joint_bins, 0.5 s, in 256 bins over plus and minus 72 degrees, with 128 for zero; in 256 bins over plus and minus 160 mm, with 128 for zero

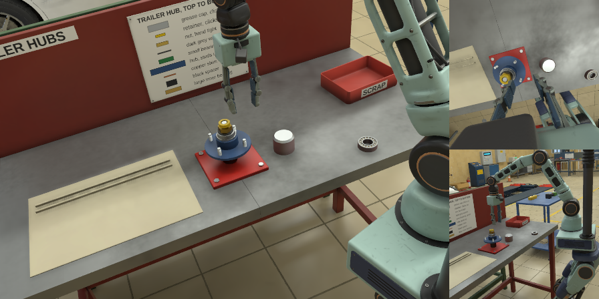R joints -7 24 -1 92 0 63 20, 538 50 1039, 1 0 -100, -25 -97 0, 50. Torso joints 358. Base. Camera -215 567 1619, 68 -39 -62, -59 -80 -13

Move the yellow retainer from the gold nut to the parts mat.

121 138 130 121 127 125 137 93 128 128 128 128
